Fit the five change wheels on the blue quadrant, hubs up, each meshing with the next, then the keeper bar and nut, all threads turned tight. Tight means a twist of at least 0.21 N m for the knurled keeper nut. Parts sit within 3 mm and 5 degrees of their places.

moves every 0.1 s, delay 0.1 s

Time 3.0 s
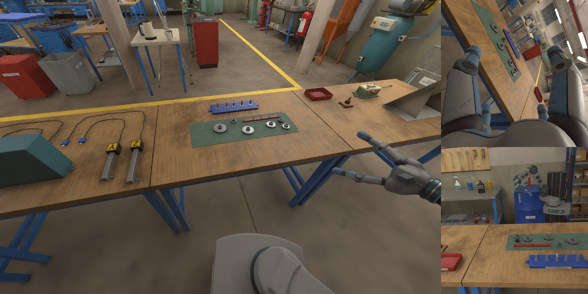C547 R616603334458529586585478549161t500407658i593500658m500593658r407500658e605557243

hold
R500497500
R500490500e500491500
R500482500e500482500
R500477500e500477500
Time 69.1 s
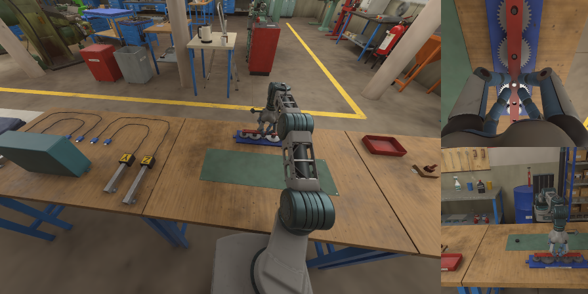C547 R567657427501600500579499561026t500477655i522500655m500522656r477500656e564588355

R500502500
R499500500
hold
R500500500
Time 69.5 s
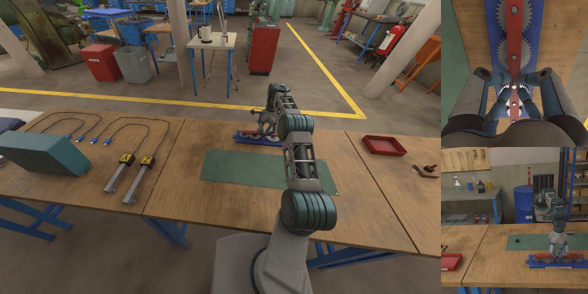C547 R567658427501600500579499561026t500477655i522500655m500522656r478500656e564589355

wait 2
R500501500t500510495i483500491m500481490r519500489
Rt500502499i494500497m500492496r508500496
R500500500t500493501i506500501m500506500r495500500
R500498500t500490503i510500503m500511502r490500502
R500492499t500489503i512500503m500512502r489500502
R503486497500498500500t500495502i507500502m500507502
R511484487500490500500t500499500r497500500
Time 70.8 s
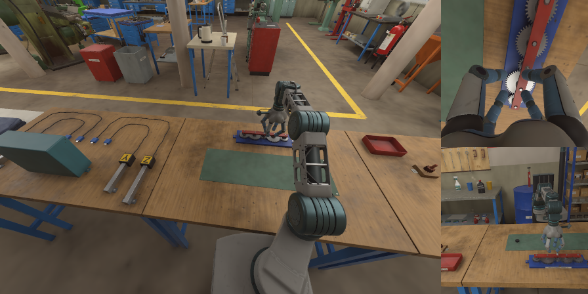C547 R575651418501600501561499579047t500467657i533500658m500533658r467500657e571579346

R533503461499468500500m500499500e526486465
R534505461499468500500
R534506461499468500500
R533506462499468500500
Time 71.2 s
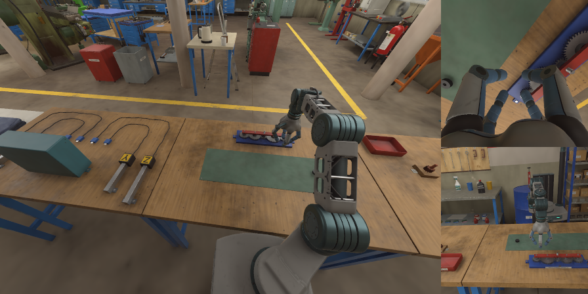C547 R589653402501600500518499598047t500467657i533500658m500533658r468500657e582572331

R532506462499468500500
R533506462499468500500
R533506462500468500500
R533506462500468500500
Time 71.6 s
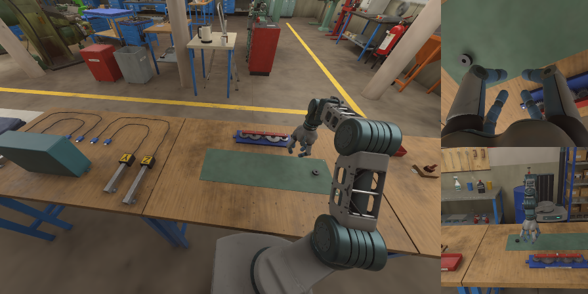C547 R603655386501600500471500596046t500467657i533500658m500532658r468500657e590567318

R533506462499469500500
R531506465499471500500
R527505469499474500500
R519503477500481500500
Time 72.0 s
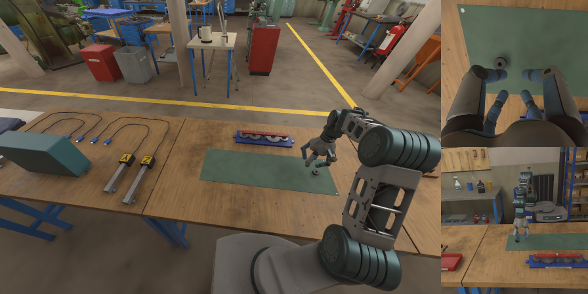C547 R617658370500600500432500573046t500467657i533500658m500532658r468500657e597564306

R512502486500488500500
R505501494499494500500
R502501498
hold
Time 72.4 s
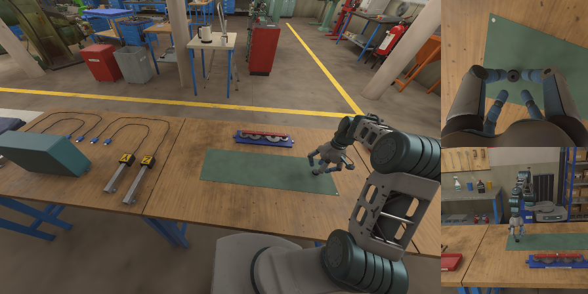C547 R623659363500600500418500557046t500467657i533500658m500532658r468500657e599564302

hold
hold
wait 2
R501505501t500502500i496500499m500496499r503500500
R502512501t500507498i489500496m500489496r510500497
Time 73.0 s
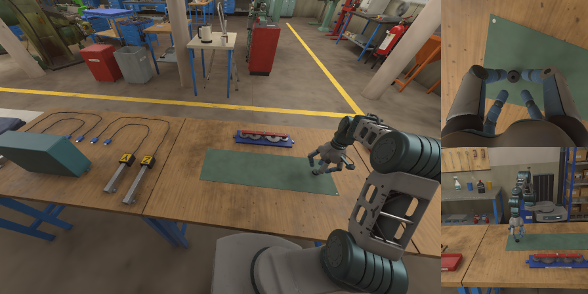C547 R623659363500600500418500557046t500467657i533500658m500532658r468500657e599564302

R502516501501500500500t500503499i495500499m500496499r504500499
R501517500t500500501i502500501m500502501r498500501e504509502
R500515500
R500511500r497500501
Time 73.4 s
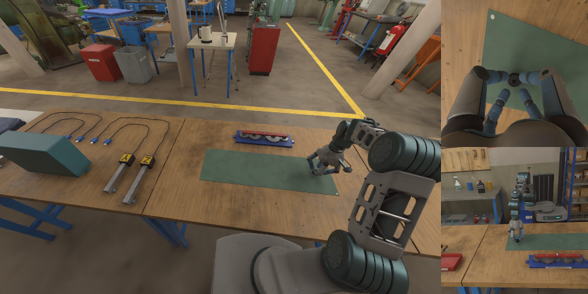C547 R624665363500600500418500557037t500471657i527500656m500527656r473500656e601566304

R500506501
hold
hold
hold
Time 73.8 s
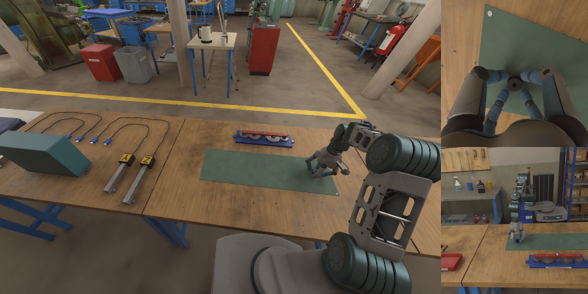C547 R624668363500600501418500557041t500470658i530500657m500530657r470500657e601568304

R500501500t500506500i495500500m500495500r505500500
hold
Rt500506499i495500500m500495500r505500500
Rt500506499i495500500m500495500r505500500
Rt500506500i495500500m500495500r505500500
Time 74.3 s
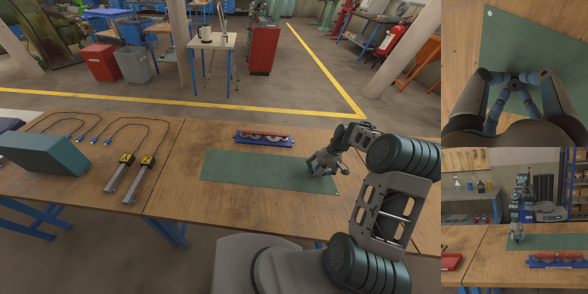C547 R624669363500600500418500557030t500476658i526500658m500525657r475500657e601568305

Rt500499500i499500500m500499500r505500500
Rt500502499i497500499m500498499r501500499
R499501500t500510495i486500494m500487494r511500494
Rt500517492i476500488m500477488r521500489
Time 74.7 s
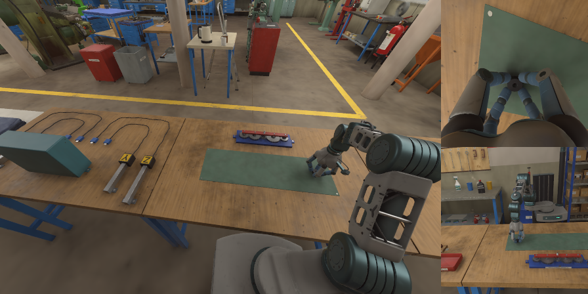C547 R624669363500600501418500557028t500477658i524500658m500524658r477500658e601568304

R500499500t500518491i473500486m500474486r524500487
R500491500i474500486
R499481501
R496469504500497500500
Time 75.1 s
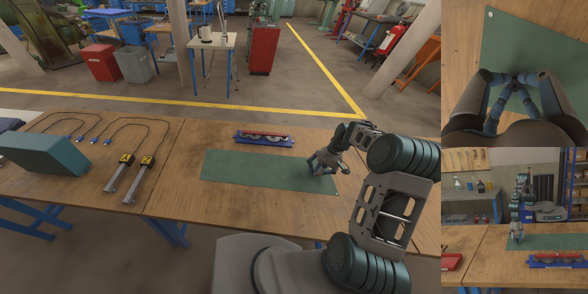C547 R624666363500600501418500557025t500479657i523500658m500523657r479500657e601567304

R492462509500492500500t500518491i473500485m500473485r525500486
R482465520500483500500t500520490i471500483m500471483r527500484
R473475530499475500500
R467487538499469499500
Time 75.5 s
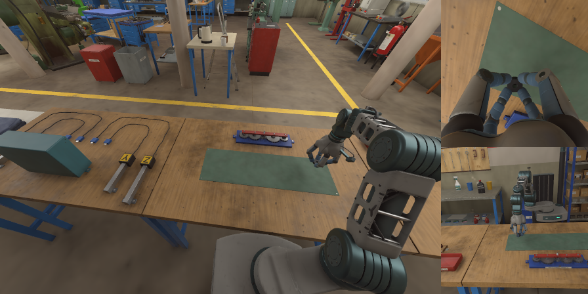C547 R618652369500600501409499542025t500479657i523500657m500522657r479500657e598563303

R464496541500466499500t500519490
R463499542500465500500
R463500542500465500500
R463500542500466500500
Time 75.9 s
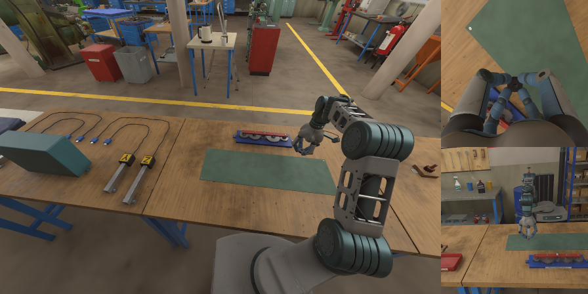C547 R604650386500600500400500493025t500479657i523500657m500522657r479500656e591567316

R462500541500466500500e482520534
R462500541501465500500
R463500542501465500500
R463500542501465500500
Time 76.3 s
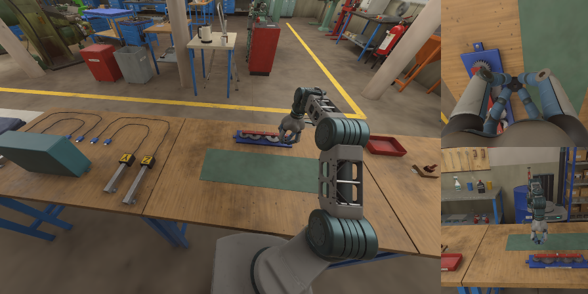C547 R587650404500600500417500445025t500479657i523500657m500522657r479500656e583575331

R463501542501466499500
R465500539501468499500
R468500535500471500500
R477500527500478500500
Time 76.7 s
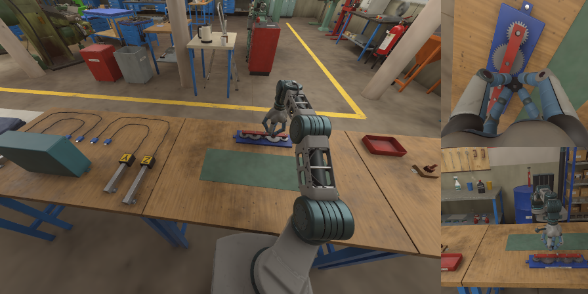C547 R572650421500600500453500412025t500479657i523500657m500522657r479500656e572584347

R486500517501486500500
R493499507501493500500
hold
hold
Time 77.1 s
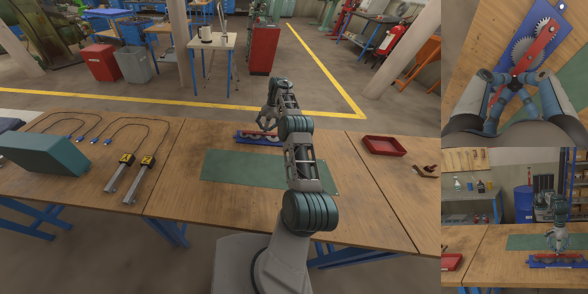C547 R567650427500600500470500405025t500479657i523500657m500522657r479500656e565590355

hold
hold
Ri470500482
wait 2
R500501500
R500503500
R500505500
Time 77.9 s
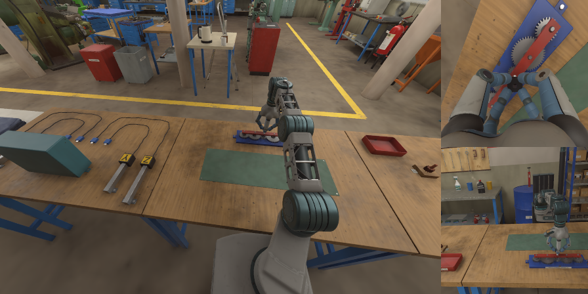C547 R567650427500600500470500405025t500479657i522500657m500522657r479500656e565590355

R500506500
R500506500e499497500
R500505500e498495500
R500504500
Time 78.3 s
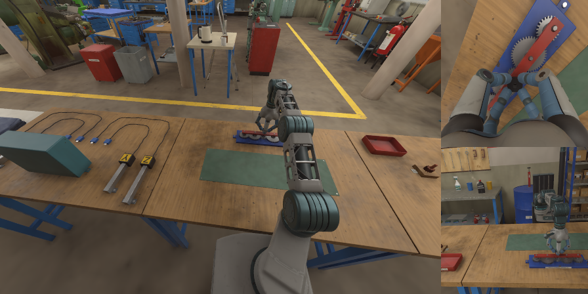C547 R567653427500600500470500405025t500479657i522500657m500522657r479500656e565590355

R500505500
hold
hold
R500501501500508500500
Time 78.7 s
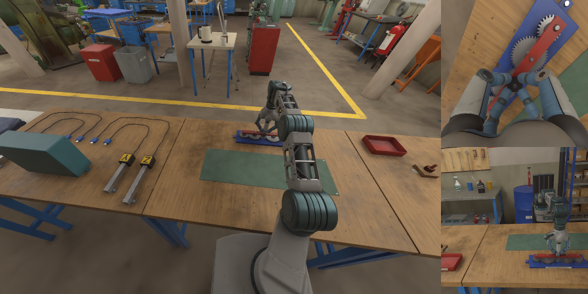C547 R567654427500600500470500405025t500479657i522500657m500522657r479500657e565590355

R500501500500518500500
R500501500501531500500
R500501500501541500500
R500501500500550500500
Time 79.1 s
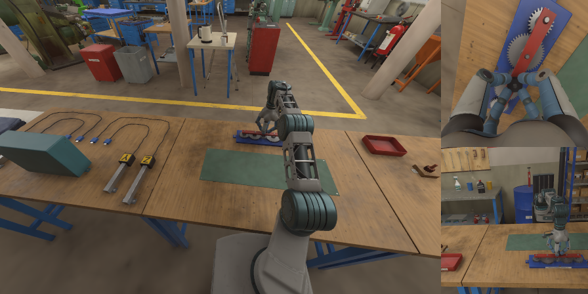C547 R567654427500600500447500415025t500479657i522500657m500522657r479500657e565589355

R500501501500554500500
R500501500500555500500
R500501500500555500500e500501500
R500501501500556500500
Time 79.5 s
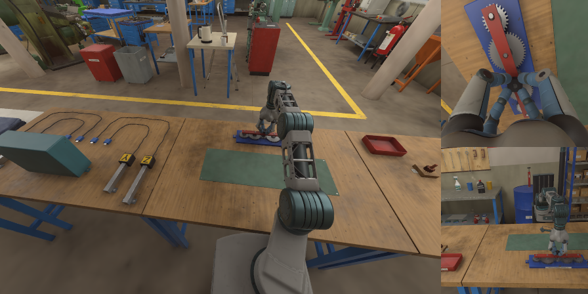C547 R567654427500600500403501475025t500479657i522500657m500522657r479500657e563587355

R500501501500556500500
R499501501501556500500
R499501501501556500500
R499501501501555501500
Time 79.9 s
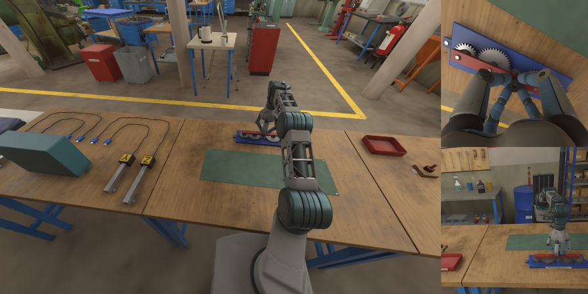C547 R567654427501600500416500555025t500479657i522500657m500522657r479500656e563587355

R499501501500555501500
R499501501500555500500
R499501501500556500500
R499501501500556500500
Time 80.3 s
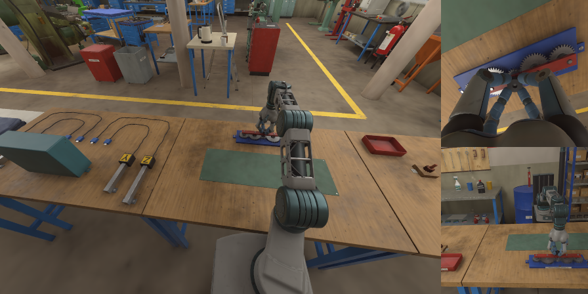C547 R567654427500600500482500598025t500479657i522500657m500522657r479500657e562585355

R500501502500555500500
R500501502501555500500
R500501502501556500500
R500501502501556500500
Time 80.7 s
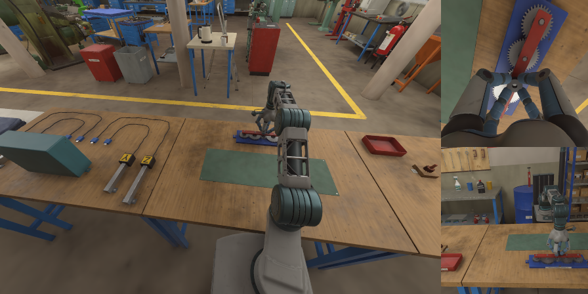C547 R567655427500600500560500580025t500479657i522500657m500522657r479500657e560583356

R500501502500556500500
R500501502500555500500
R500501502501555500500
R500501502501556500500
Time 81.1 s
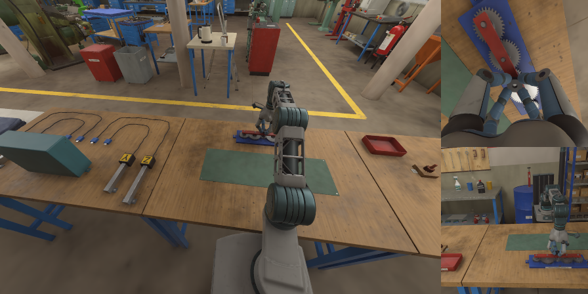C547 R567655427500600500599500511025t500479657i522500657m500522657r479500657e558583356

R500501502501556500500
R500501501500556500500
R501501501500554500500
R501501501501546500500e500500501
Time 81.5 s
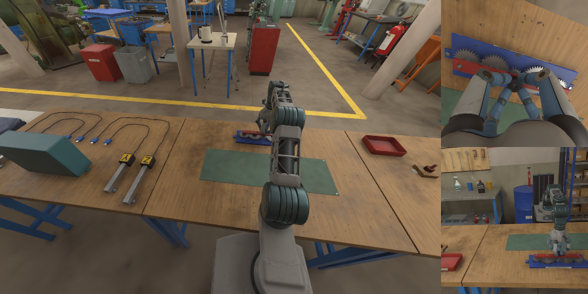C547 R567655427500600500575500434025t500479657i522500657m500522657r479500657e555582356

R501501501501536500500
R501501501500520500500
R500501501500507500500
hold
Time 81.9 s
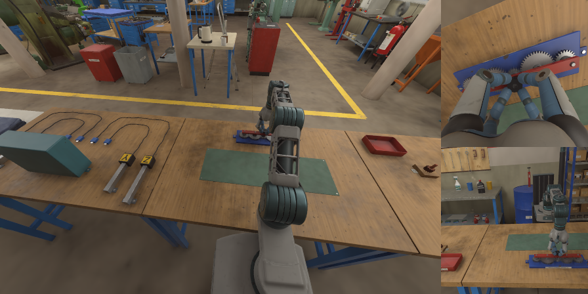C547 R567654427500600500532500405025t500479657i522500657m500522657r479500657e555583356

hold
R501501501500499500500t500514493i477500487m500478488r521500489
R501501501500498500500t500505498i492500497m500492497r507500497
R501501501500496500500t500499500i501500500m500501500r499500500
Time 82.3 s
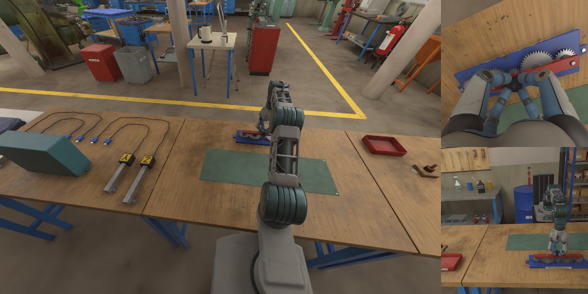C547 R567654427500600500532500405025t500479657i522500657m500523657r479500657e555582356

R501501501500492500500t500497500i503500500m500503500r497500500
R501501501500478500500t500495500i505500500m500505500r495500500
R500501500500463500500
R500500500500452500500
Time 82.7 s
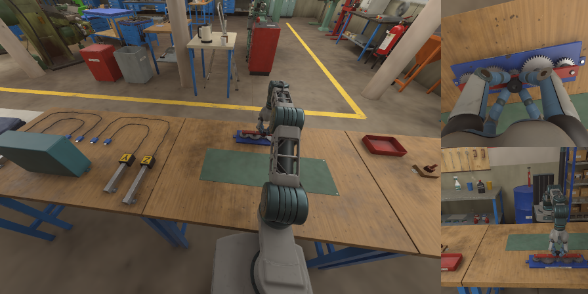C547 R567655427500600500552500415034t500474657i527500658m500527657r474500657e555583356

R500499500500446500500t500499500
R500499500500444500500t500499500
R500500500500443500500t500499500r499500500
R500500499500443500500t500499500
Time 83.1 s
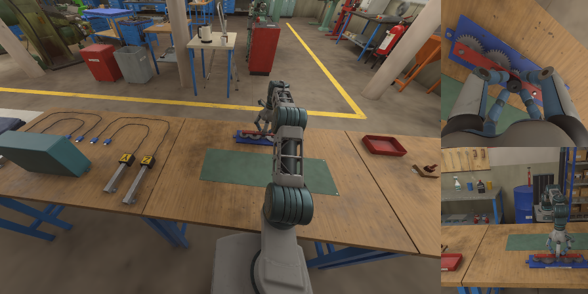C547 R567655427500600500597500477037t500472657i528500658m500529657r472500657e557582356

R500500500500443500500
R500499500499444500500
R501500500499444500500
R500500500500443500500
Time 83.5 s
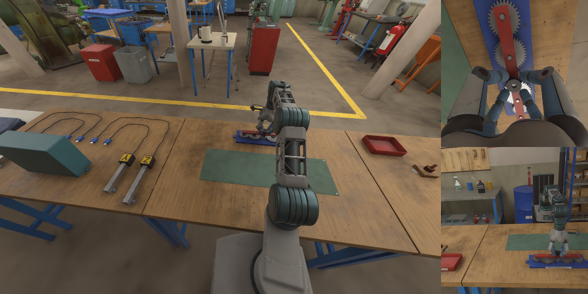C547 R567654427500600500582500557038t500472657i528500658m500529657r472500657e559583356

R500500500500443500500
R500499500500444500500
R500500500500444500500
R501500499500443500500
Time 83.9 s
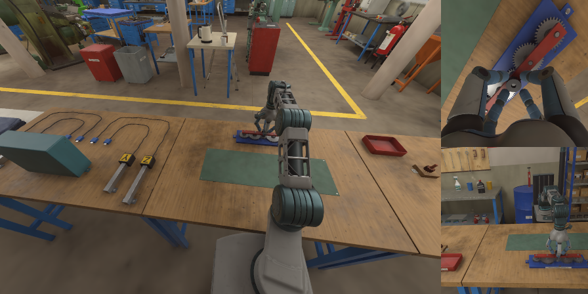C547 R567654427500600500513500599038t500472657i528500658m500529657r472500657e561584355

R500500499500443499500
R500500500500444499500e504506500
R499500500500444500500
R501500500499443500500
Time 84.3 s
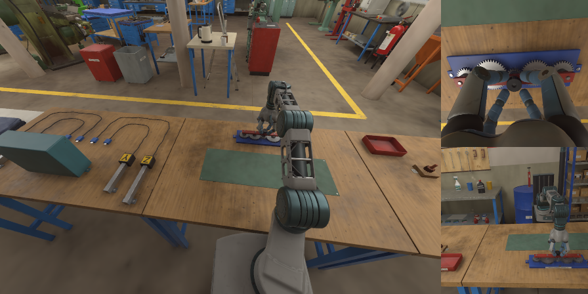C547 R567654427500600500435500576038t500472657i528500658m500529657r472500657e563585355

R500499500500443500500
R499500500500444499500
R501499500500444499500
R500500500500443500500
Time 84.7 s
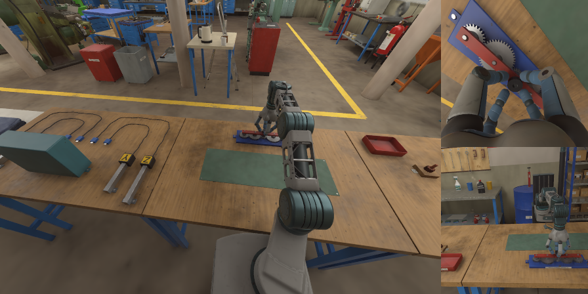C547 R567654427500600500400500503038t500472657i528500658m500529657r472500657e564587355

R500500500500443500500
R501500500500444500500
R500499500500448500500
R499500500500467500500
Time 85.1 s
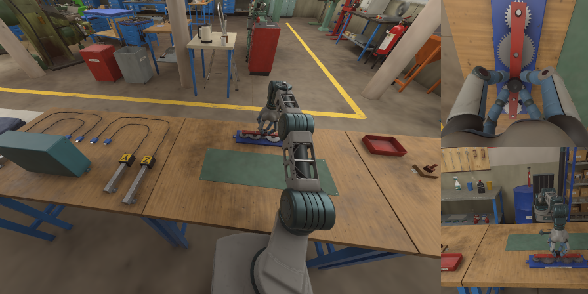C547 R567654427500600500431500428038t500472657i528500658m500529657r472500657e564588355

hold
hold
hold
R500500500500502500500t500505500i495500500m500495500r504500500
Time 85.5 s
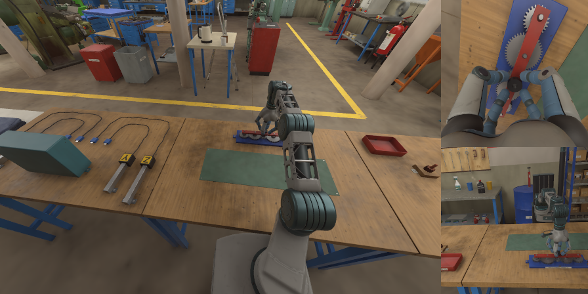C547 R567654427500600500446500416038t500472657i528500658m500529657r472500657e565588355

R500500500500504500500
R500500500500506500500t500505500i495500500m500495500r504500500
R500500500500509500500t500505500i495500500m500495500r504500500e501502500
R500500500500520500500t500505500i499500500m500500499r504500501
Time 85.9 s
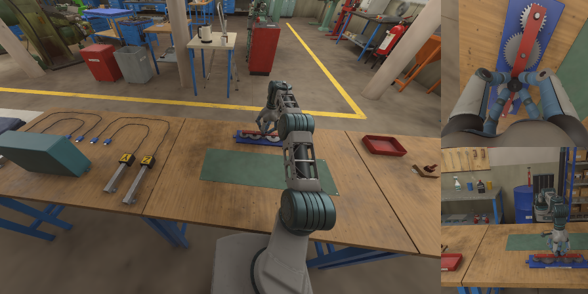C547 R567654427500600500440500420029t500477657i524500658m500525658r475500657e565588355

R500500500500534500500t500501500i498500499m500498499r499500500
R500500500500546500500t500506497i489500495m500488495r509500496
R500501500500553500500t500512494i480500490m500479491r518500491e498498501
R499500500500556500500t500516491i474500486m500474486r524500487
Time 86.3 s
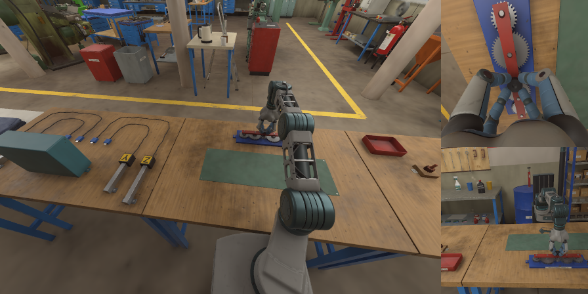C547 R567654427500600500407500462026t500479658i523500658m500524657r477500657e564587355

R499500500500557500500t500515492m500475487r522500488
R499500500500557500500e498498500
R499499501500556500500
R500499501500556500500
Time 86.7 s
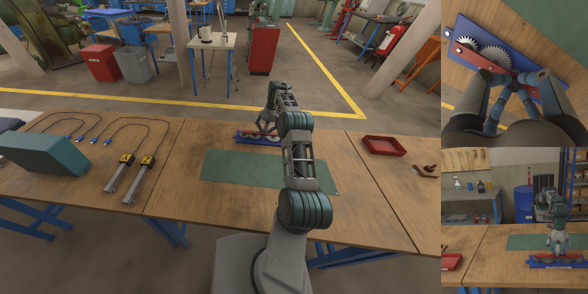C547 R567655427500600500410500543025t500479657i522500657m500523657r478500657e563586355

R500499501501557500500
R500499501501557500500
R500499501501557500500
R500500502500557500500
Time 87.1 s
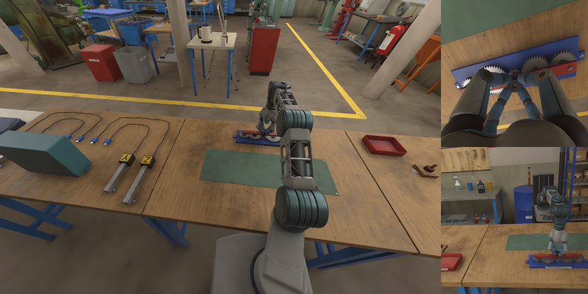C547 R567655427500600500472500596025t500479657i522500657m500523657r478500657e562584355

R500499502500556500500
R500499502501556500500
R500499501501557500500e500498499
R501499501501557500500
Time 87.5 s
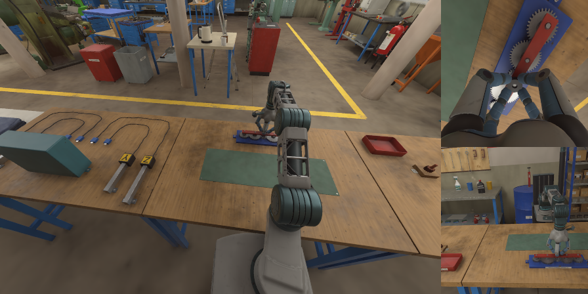C547 R567655427501600500552500586025t500479657i522500657m500523657r478500657e560583356

R501499501501557500500
R501499501501557500500
R501499501500557501500
R501499501500557501500
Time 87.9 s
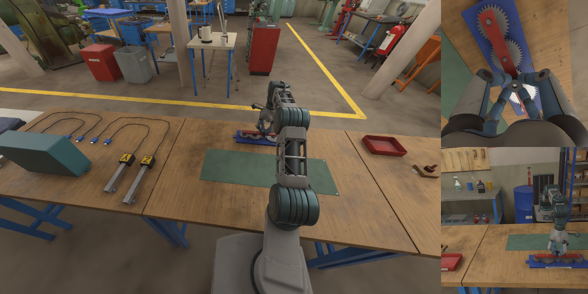C547 R567655427500600500598500519025t500479657i522500657m500523657r478500657e559582355

R501500501501557500500
R501499501501557499500
R501499500500556500500
R501500500500556500500
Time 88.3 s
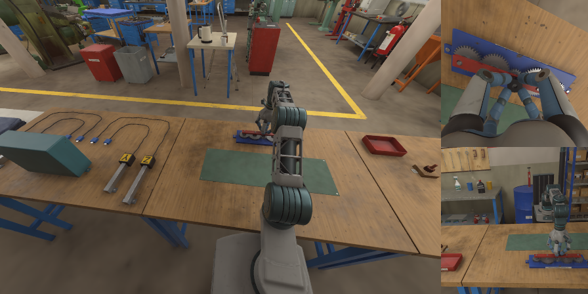C547 R567655427500600500580500440025t500479657i522500657m500523657r478500657e557582356

R501499500500552500500
R501499500500533500500
R501499500501513500500
Rt500512494i480501490m500479490r519501490
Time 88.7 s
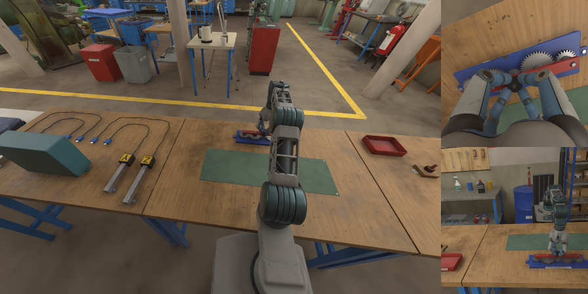C547 R567655427500600500532500405025t500479657i522500657m500523657r478500657e555583356

Rt500511495i482501491m500482491r517501491
R501499500500499500500t500509496i485500493m500485493r514500493
R501499500500498500500t500503499i495500498m500495498r505500498
R501500500500498500500t500499500i501500500m500501500r499500500
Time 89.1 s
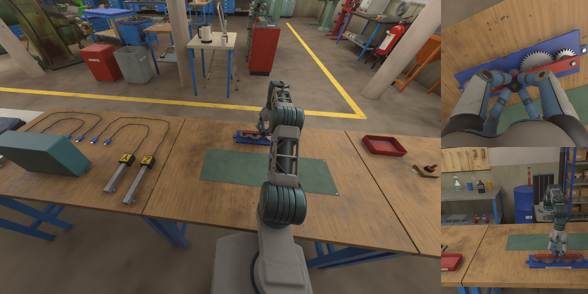C547 R567655427500600500531500405026t500479657i522500657m500523657r477500657e555582356

R501500500500497500500t500497500i503500500m500503500r497500500
R501500500500493500500t500495500i505500500m500504500r496500500
R500500500500478500500
R499500499500463500500
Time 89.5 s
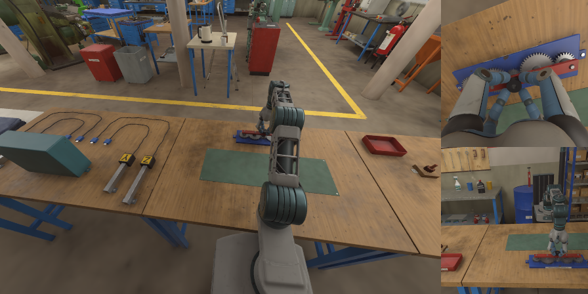C547 R567655427500600500540500408034t500474657i526500658m500527658r473500657e555582356

R499500499500452500500
R500500500500446500500t500499500
R500500500500443500500i501500500r499500500
R500500500500443499500t500499500
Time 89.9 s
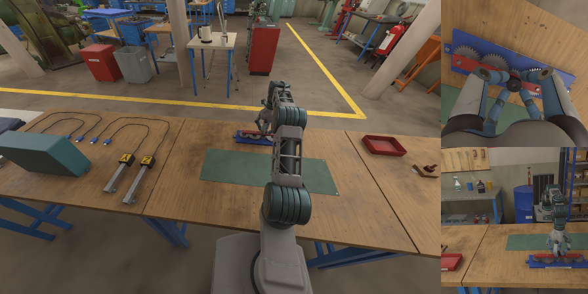C547 R567655427500600501591500458037t500472657i528500658m500528658r473500657e557582356

R500500500500444499500t500499500
R500500500499444500500
R501500500499443500500
R500500500500443500500e508503500
